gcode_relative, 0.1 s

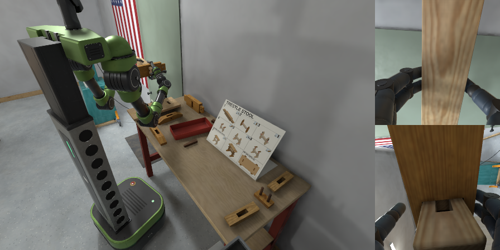R 591 245 337, 23 97 -3, 0 -3 -100, 102, tips 0 -58 145, 12 60 146, -12 60 146. L 631 390 338, 95 -32 4, 5 2 -100, 50, tips 0 42 145, 12 -25 146, -12 -25 146. Base. Camera -333 -956 833, 61 54 -57, 65 -76 -2

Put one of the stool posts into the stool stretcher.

T1 G91 G1 X-2.1 Y-9.6 Z-2.7 A0.0 B0.0 C0.0 S83.0
T1 M100 (thumb) 0.0 2.2 0.0
T1 M100 (middle) 0.0 3.5 0.0
T2 G91 G1 X-5.6 Y-10.0 Z-5.6 A-0.1 B-0.4 C-2.0 S35.1
